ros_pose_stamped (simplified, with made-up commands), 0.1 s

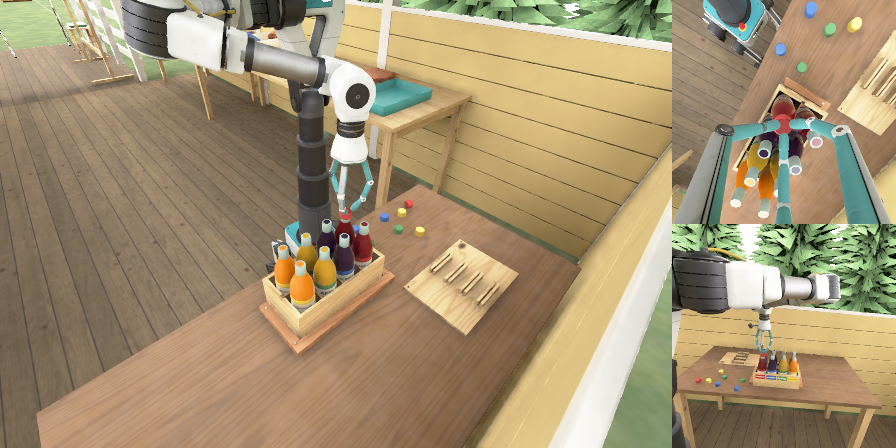R 505 -202 230, 0 0 -100, 99 13 0, 16, tips 0 -13 200, 14 9 201, -11 6 200. Base. Camera 1005 -591 721, -62 44 -66, 57 82 2
pose: {position: {x: 0.5047, y: -0.2019, z: 0.2303}, orientation: {x: 0.660, y: 0.751, z: -0.001, w: 0.001}}
gripper: {position: 0.0156}
thumb: {thumb_x: 0.0000, thumb_y: -0.0135, thumb_z: 0.2001}
index: {index_x: 0.0137, index_y: 0.0086, index_z: 0.2008}
middle: {middle_x: -0.0113, middle_y: 0.0062, middle_z: 0.1999}
base: {forward: 0.0000, left: 0.0000, turn_left: 0.000}

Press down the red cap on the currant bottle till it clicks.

pose: {position: {x: 0.5034, y: -0.2028, z: 0.2300}, orientation: {x: 0.660, y: 0.751, z: -0.002, w: -0.001}}
gripper: {position: 0.0310}
thumb: {thumb_x: 0.0000, thumb_y: -0.0227, thumb_z: 0.2025}
index: {index_x: 0.0167, index_y: 0.0106, index_z: 0.2020}
middle: {middle_x: -0.0168, middle_y: 0.0106, middle_z: 0.2023}
